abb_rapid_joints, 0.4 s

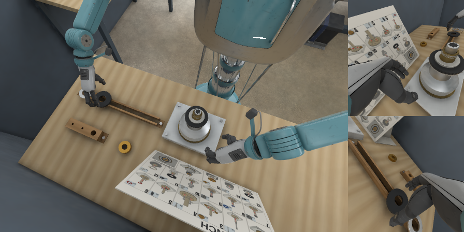R joints 9 60 -18 81 75 -40 -21, 443 -476 69, 0 0 -100, 97 26 0, 92, tips 15 -7 124, 21 100 126, 4 100 125. L joints 65 30 -85 82 80 -44 29, 478 46 122, -37 -31 -87, -86 47 20, 54, tips 15 -12 124, 21 -81 125, 4 -81 126. Torso joints 438. Base. Camera 643 -20 725, -32 -17 -93, -39 92 -4
T_ROB_R: MoveAbsJ [8.5,60.4,-18.2,81.2,74.9,-40.5,-21.3], vmax, fine, tool0;
T_ROB_R: g_MoveTo 92.2;
T_ROB_R: Set_thumb [15.4,-7.0,124.2];
T_ROB_R: Set_index [21.1,100.3,125.7];
T_ROB_R: Set_middle [3.6,100.2,125.4];
T_ROB_L: MoveAbsJ [65.5,30.3,-85.3,81.7,80.2,-44.0,29.5], vmax, fine, tool0;
T_ROB_L: g_MoveTo 54.4;
T_ROB_L: Set_thumb [15.4,-12.1,124.2];
T_ROB_L: Set_index [21.2,-81.5,125.2];
T_ROB_L: Set_middle [4.5,-81.4,125.7];
Set_torso [438.4];
Set_base [0.0,0.0,0.0];

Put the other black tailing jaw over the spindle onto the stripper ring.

T_ROB_R: MoveAbsJ [8.7,59.7,-18.5,80.3,74.6,-40.1,-22.0], vmax, fine, tool0;
T_ROB_R: g_MoveTo 92.1;
T_ROB_R: Set_thumb [15.4,-6.9,124.2];
T_ROB_R: Set_middle [3.7,100.4,125.4];
T_ROB_L: MoveAbsJ [65.5,30.2,-85.3,81.7,80.2,-44.1,29.4], vmax, fine, tool0;
T_ROB_L: g_MoveTo 54.9;
T_ROB_L: Set_thumb [15.7,-12.1,123.9];
T_ROB_L: Set_index [21.2,-81.6,125.2];
T_ROB_L: Set_middle [4.5,-80.7,125.6];
Set_base [0.2,-0.1,0.0];
